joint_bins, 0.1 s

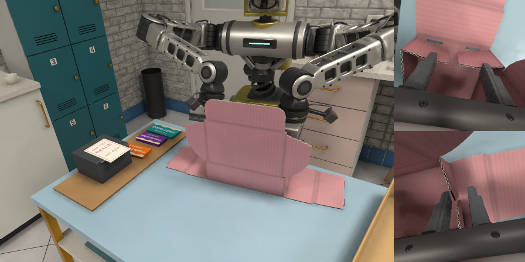R joints 108 18 -113 94 -90 67 -104, 495 -38 75, 28 1 -96, 0 -100 -1, 25. L joints 111 36 -118 92 -74 73 -40, 487 178 75, 3 0 -100, 100 -1 3, 64. Torso joints 359. Base. Camera 1130 250 534, -77 -39 -50, -42 91 -6

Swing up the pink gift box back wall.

128 140 130 132 137 132 117 87 128 128 128 128 128 128 128 151 128 128 128 128
